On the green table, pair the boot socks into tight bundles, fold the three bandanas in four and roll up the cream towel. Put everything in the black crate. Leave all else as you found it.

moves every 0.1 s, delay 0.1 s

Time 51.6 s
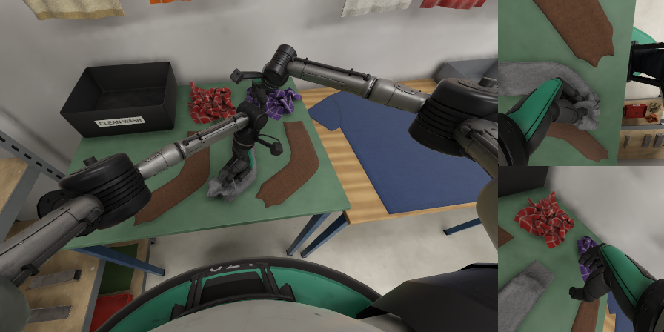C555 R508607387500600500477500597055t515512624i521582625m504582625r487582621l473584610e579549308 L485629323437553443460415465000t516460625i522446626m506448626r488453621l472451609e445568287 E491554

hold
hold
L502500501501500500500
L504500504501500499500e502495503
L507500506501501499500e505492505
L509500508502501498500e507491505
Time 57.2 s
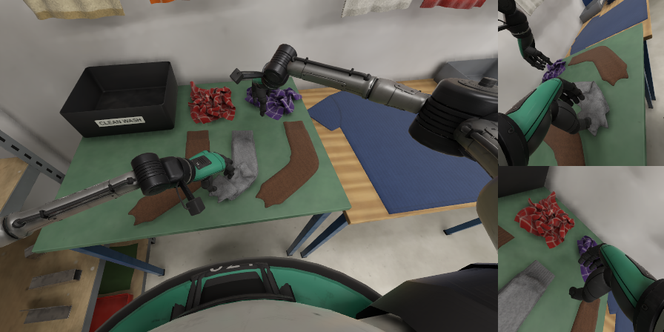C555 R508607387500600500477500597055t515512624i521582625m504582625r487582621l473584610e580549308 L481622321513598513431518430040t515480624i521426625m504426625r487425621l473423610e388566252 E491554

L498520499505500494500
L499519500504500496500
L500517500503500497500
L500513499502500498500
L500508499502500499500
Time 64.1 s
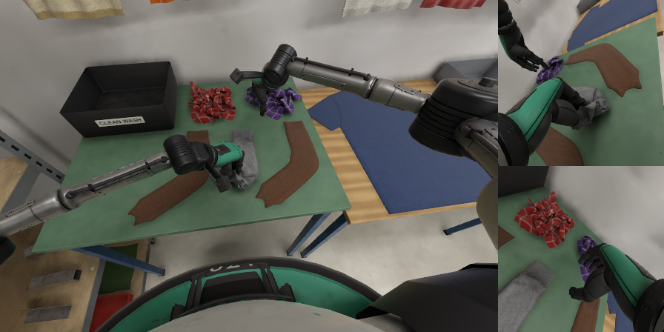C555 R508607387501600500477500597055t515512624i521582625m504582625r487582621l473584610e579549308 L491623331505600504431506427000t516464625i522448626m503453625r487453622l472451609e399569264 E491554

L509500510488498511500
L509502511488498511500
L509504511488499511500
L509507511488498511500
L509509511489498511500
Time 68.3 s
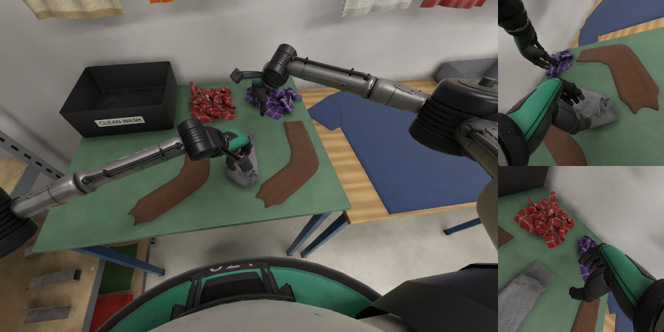C555 R508607386500600500477500597055t515512624i521582625m504582625r487582621l473584610e579549308 L494616335503600505445506417040t515481624i521426625m504425625r488425622l473423609e404568271 E491554

L496510487508504494500
L495513486510505492500
L496516486512505491500
L497518489512504491500
L498521494510503492500
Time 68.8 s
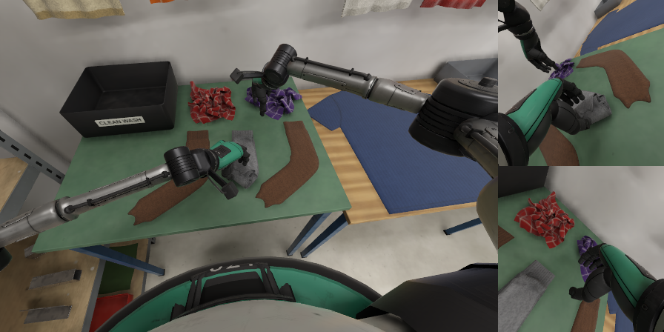C555 R508607386500600500477500597055t515512624i521582625m504582625r487582621l473584610e579549308 L492621330514597519441524423040t515481624i521426625m504425625r488425622l473423609e397572260 E491554

L500521498508502493500
L501520501506500495500
L502515502505500496500
L502510503
L501506502502500499500
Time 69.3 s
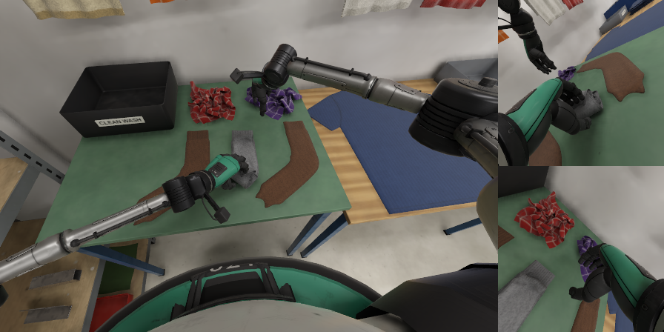C555 R508607386500600500477500597055t515512624i521582625m504582625r487582621l473584610e579549308 L493631330525591531443540429040t515481624i521426625m504425625r488425622l473423609e398579250 E491554

hold
hold
hold
L501500501501499499500t500496500i500504500m500503500r500504500l500504500
L501500502502499497500t500495500i500505500m500504500r500505500l500505500
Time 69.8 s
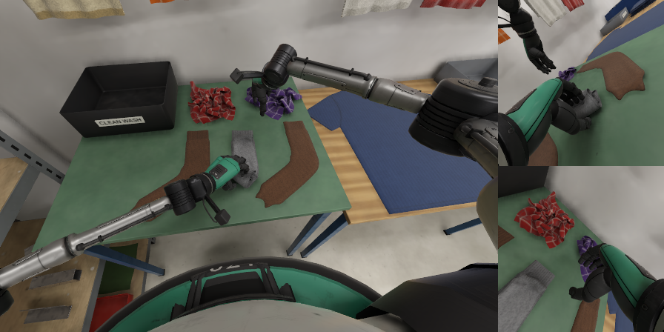C555 R508607387500600500477500597055t515512624i521582625m504582625r487582621l473584610e579549308 L493632330526591533443542430040t515481624i521426625m504425625r488425622l473424609e399580249 E491554

L501501502503499496500m500504500r500505500l500505500
L501501501504499497500t500496500i500505500m500504500r500505500l500505500
L501501501505500496500t500497500i500505500m500504500r500505500l500505500
L501501501507500495500t500496500i500505500m500504500r500505500l500505500
L501502501509500493500t500496500i500505500m500504500r500505500l500505500
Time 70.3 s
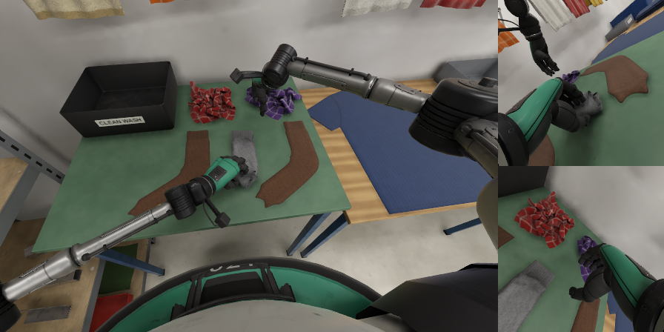C555 R508607386500600500477500597055t515512624i521582625m504582625r487582621l473584610e579549308 L494632331532586539447551432027t515474624i521433625m504432625r488433622l473432609e401584245 E491554

L501503500510500492500t500496500i500505500m500504500r500505500l500505500
L500503500508500494500t500496500i500505500m500504500r500505500l500505500
L500503500505500496500t500496500i500506500m500504500r500505500l500505500
L501502502503500498500t500496500i500506500m500504500r500505500
Lt500496500m500504500
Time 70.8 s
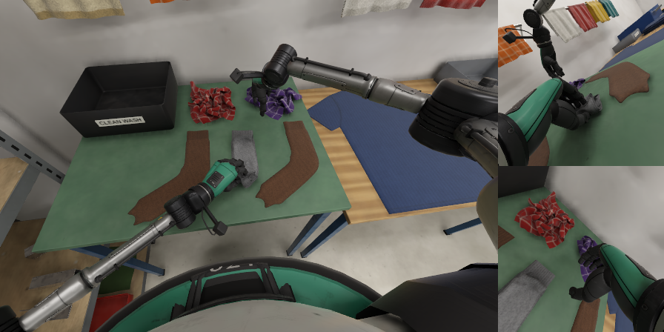C555 R508607387500600500477500597055t515512624i521582625m504582625r487582621l473584610e579549308 L494633332540577550453564439015t515469624i521440626m504438625r488440622l472440609e408591234 E491554

Lt500495500m500505500
L500499500t500495500
Lt501485495i499511496m500504498r500506500l500505500
Lt503470487i498520492m501508496r500507500l500507500
Lt503469486i498521492m501508496
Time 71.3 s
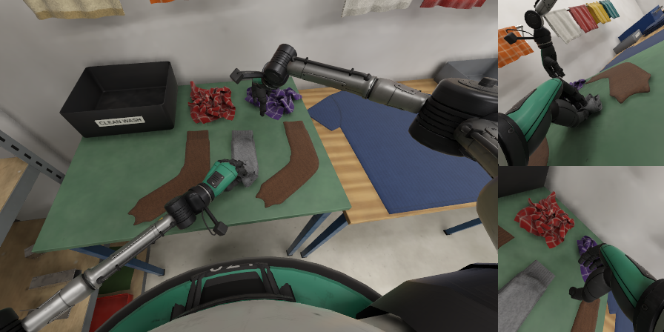C555 R508607387500600500477500597055t515512624i521582625m504582625r487582621l473584610e579549308 L495633332540577550453564440006t515464624i521443626m504442625r487445622l472443609e409592233 E491554

Lt503475489i499518493m500507497
Lt503478491i502517494m500505498
L500501501t503482493i503515495m500504499r500503499l500501500
Lt502486495i501513496m500503499
Lt501488496i500512496m500503499r500504499
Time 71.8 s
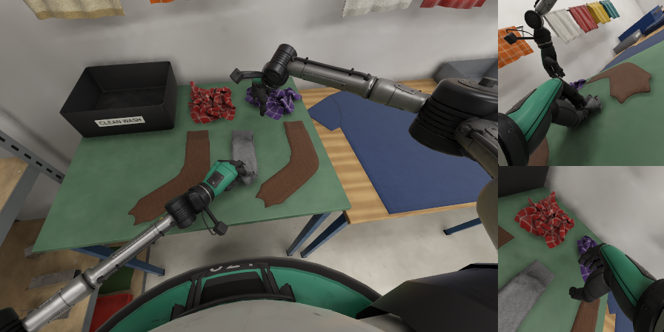C555 R508607387500600500477500597055t515512624i521582625m504582625r487582621l473584610e580549308 L495633333540576550453564440004t515463624i520443626m504443625r487448623l472448609e409592233 E491554

L501499500499499501500t500492498i501510497m500502500l500501500
L501496502498498502500t500494499i500508498r501503499
L502493504497497503500t500494499i500507498m500501500
L502489506495496504500t500494498r501503499l500501500
L503485507493495505500t500494498m500501499e489488525
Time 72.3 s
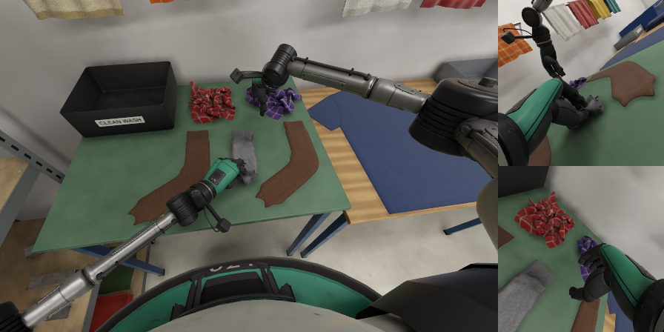C555 R508607387500600500477500597055t515512624i521582625m504582625r487582621l473584610e579549308 L495631334536579549453561437006t515465625i521445627m504444625r487450622l472449609e408591235 E491554

L503484509490493506500e491486531
L504484510489491507500t500494499m500501500e498489531
L504485510488490507500t500495499i499505499
L504486509488489506500
L504488509488489506500
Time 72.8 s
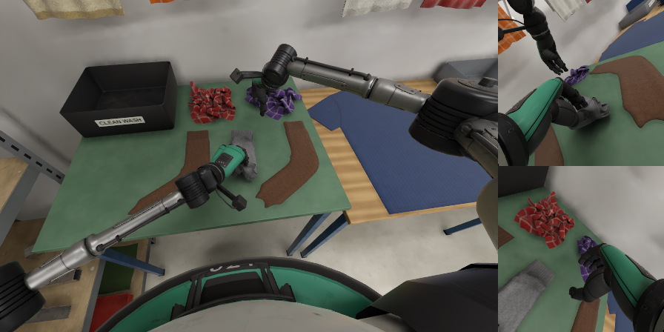C555 R508607386500600500477500597055t515512624i521582625m504582625r487582621l473584610e579549308 L496624338521590538457543421006t515466625i521446627m504444626r488452622l472450609e406586248 E491554

L504490510489489506500r500501500l500501500
L503493511488489506500m500501500
L502496511488489505500
L502497512487489504500
L502499512487489504500
